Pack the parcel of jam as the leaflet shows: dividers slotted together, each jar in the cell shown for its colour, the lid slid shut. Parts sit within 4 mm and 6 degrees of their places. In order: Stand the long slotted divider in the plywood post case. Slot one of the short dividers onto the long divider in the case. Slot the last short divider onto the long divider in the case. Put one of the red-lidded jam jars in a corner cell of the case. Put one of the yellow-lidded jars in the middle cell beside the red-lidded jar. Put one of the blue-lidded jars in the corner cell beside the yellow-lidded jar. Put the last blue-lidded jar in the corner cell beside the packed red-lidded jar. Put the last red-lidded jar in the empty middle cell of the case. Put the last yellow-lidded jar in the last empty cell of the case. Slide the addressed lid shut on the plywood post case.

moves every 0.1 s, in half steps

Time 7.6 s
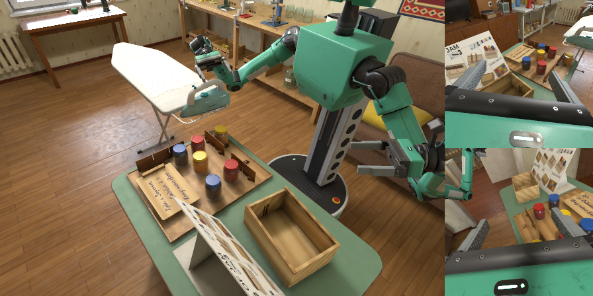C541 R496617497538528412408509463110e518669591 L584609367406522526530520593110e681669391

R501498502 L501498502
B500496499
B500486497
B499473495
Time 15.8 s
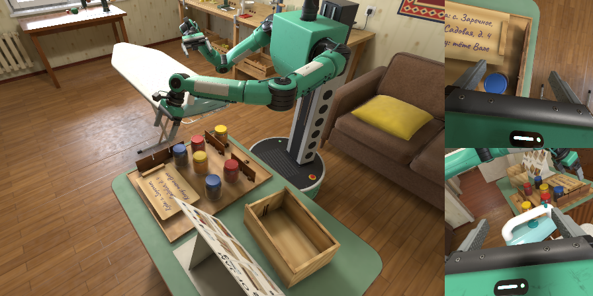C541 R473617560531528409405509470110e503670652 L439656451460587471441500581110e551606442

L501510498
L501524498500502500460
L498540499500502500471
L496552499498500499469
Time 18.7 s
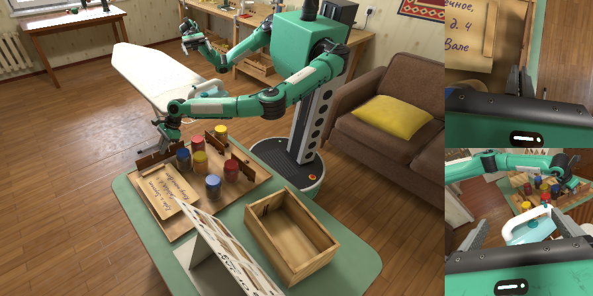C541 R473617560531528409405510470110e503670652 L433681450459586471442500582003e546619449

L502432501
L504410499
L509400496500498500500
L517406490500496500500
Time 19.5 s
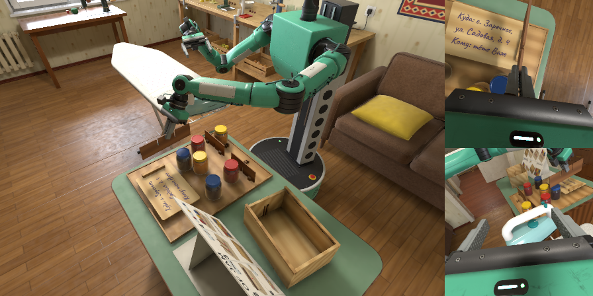C541 R473617560531528409405510470110e503670652 L447653438463586465431500573003e557605437

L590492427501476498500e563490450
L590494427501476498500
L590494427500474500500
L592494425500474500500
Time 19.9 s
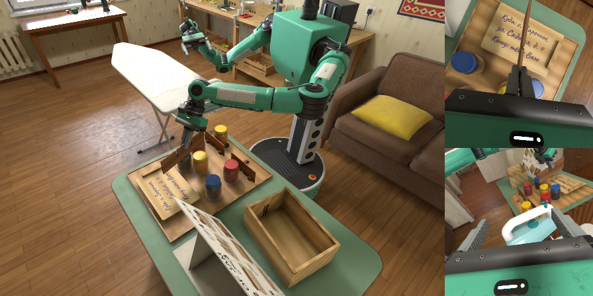C541 R473617560531528409405510470110e503669652 L466652422470586459419500558003e572604426

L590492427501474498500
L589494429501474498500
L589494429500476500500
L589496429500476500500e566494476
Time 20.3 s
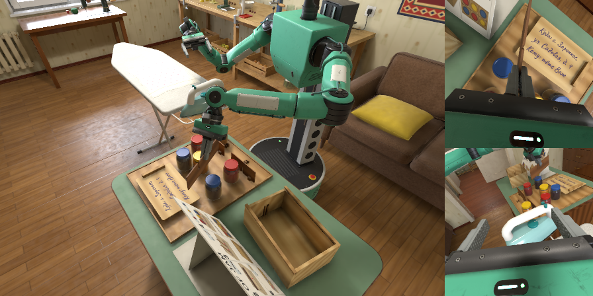C541 R473617560531528409405509470110e503669652 L486651406478586454409500542003e588604419

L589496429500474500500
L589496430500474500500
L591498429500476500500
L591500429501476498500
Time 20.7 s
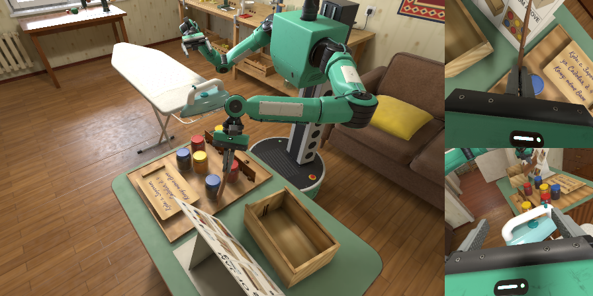C541 R473617560531528409405509470110e503669652 L505651390487586451403500524003e604604414

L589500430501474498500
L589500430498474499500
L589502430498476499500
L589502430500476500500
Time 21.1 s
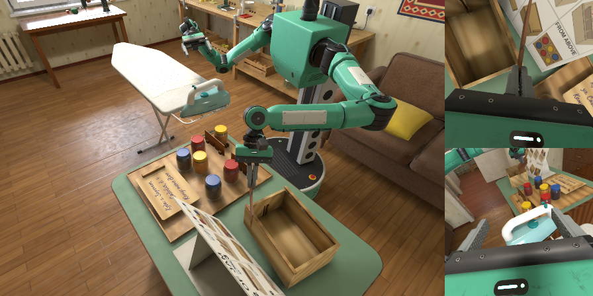C541 R473617560531528409405509470110e503669652 L525652375497586450400500506003e617605413

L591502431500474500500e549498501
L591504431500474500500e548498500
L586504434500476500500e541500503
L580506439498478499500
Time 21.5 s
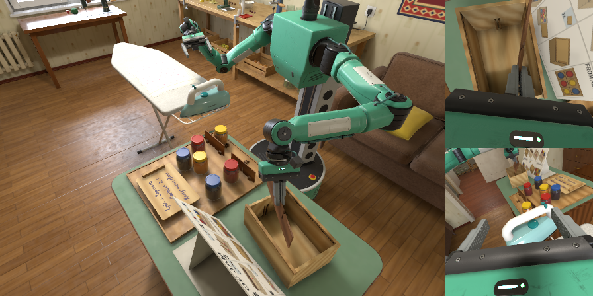C541 R473617560531528409405509470110e503669652 L542653361506587450401500489003e629605413

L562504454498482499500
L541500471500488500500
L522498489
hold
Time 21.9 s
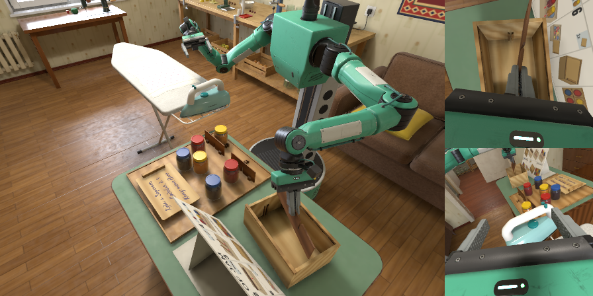C541 R473617560531528409405509470110e503669652 L551654354510587451402500480003e633605413

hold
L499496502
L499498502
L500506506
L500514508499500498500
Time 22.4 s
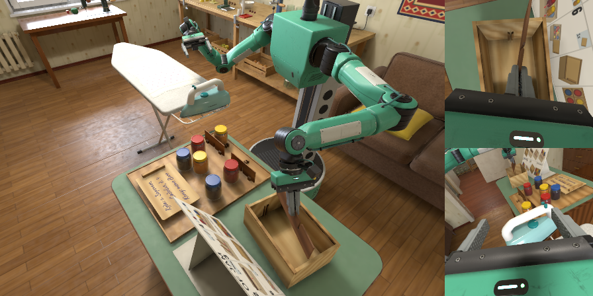C541 R473617560531528409405510470110e503669652 L551655354510587451402500480003e633605413

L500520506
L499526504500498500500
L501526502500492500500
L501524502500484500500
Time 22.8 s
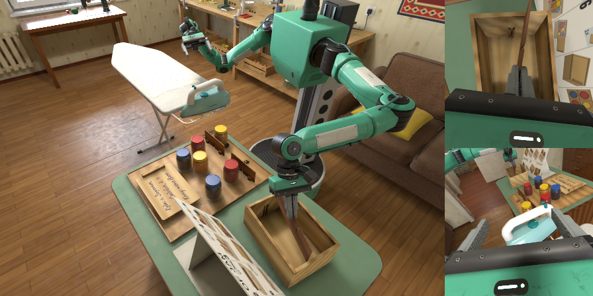C541 R473617560531528409405509470110e503669652 L551661354513586451403501477003e632606413

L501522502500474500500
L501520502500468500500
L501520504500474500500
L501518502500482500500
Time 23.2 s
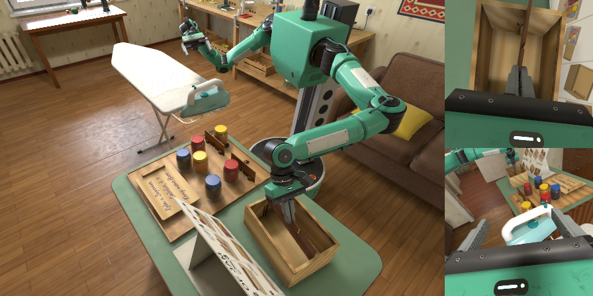C541 R473617560531528409405510470110e503669652 L551666354522586454409501458003e626608413

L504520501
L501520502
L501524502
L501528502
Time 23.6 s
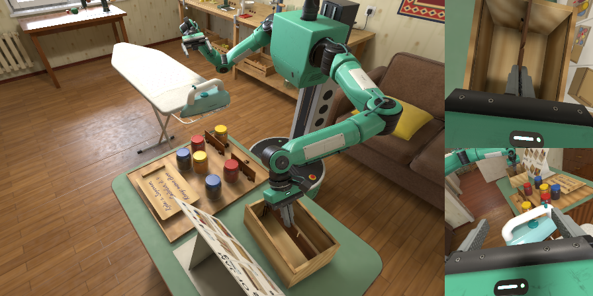C541 R473617560531528409405509470110e503669652 L551672354524586455411501455003e624609413

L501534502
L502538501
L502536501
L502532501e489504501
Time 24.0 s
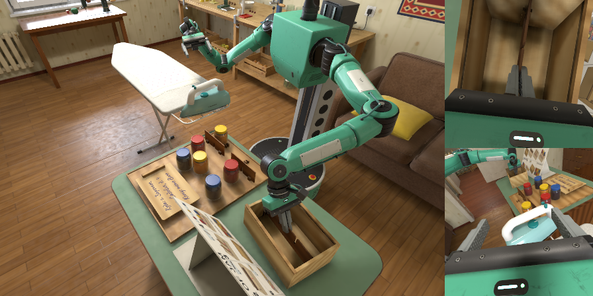C541 R473617560531528409405509470110e503669652 L551680354524586455411501455003e623612413

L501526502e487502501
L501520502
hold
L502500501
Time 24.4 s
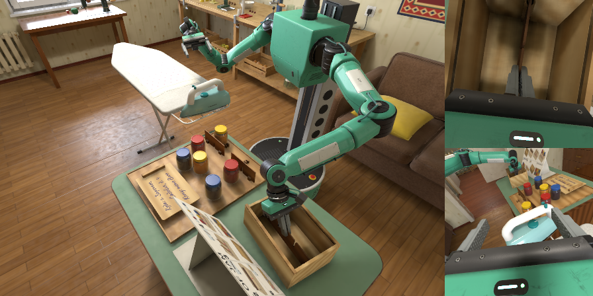C541 R473617560531528409405509470110e503669652 L551684354524586455411501455003e622612413

hold
hold
L502500501500500500515
hold
L501500502
